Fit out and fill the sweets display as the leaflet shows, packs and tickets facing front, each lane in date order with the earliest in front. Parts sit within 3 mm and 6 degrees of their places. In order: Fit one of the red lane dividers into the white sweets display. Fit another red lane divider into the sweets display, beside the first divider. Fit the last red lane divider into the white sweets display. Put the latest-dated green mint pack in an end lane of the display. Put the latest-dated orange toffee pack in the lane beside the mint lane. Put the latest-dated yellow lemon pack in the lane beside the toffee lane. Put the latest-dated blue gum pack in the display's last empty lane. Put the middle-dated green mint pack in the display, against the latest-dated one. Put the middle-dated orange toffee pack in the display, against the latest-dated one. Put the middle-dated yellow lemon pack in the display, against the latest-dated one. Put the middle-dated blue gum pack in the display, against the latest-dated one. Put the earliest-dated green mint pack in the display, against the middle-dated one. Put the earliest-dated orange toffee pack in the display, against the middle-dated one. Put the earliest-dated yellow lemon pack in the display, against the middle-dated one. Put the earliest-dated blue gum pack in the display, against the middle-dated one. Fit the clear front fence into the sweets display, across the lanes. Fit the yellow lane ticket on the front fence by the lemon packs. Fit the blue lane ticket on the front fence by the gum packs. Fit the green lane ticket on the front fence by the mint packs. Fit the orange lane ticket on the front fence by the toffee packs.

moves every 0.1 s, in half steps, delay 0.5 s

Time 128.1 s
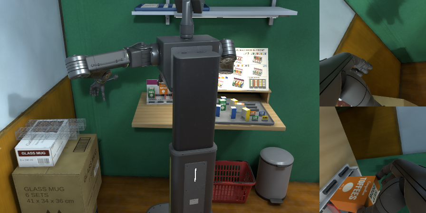C524 R503664721499586550400501496035t513508605i513573605m505537553r491536547l482535543e595618676 L412656644500600500560500420081t513510603i518411604m503410605r489410602l476412586e411586555

hold
R504502515500502507500
R509508537498502513500
R509512559500502514500
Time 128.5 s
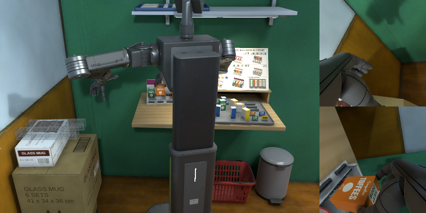C524 R501668724498587550400500496035t513508605i513573605m505537553r491536547l482535543e592618677 L412655644500600500560500420081t513510603i518411604m503410605r489410602l476412586e411586555

R507516572501502510500
R503518579
R499520581
R498530571
